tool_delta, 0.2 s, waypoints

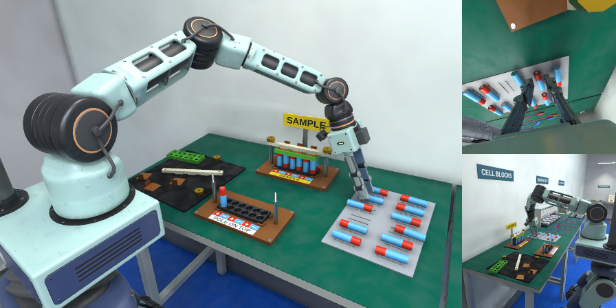R 335 481 734, 32 91 -24, 60 0 80, 29. Base. Camera 1300, -3 44 90, 100 6 0

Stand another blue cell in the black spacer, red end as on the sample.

R502500505500500500500 B500500500
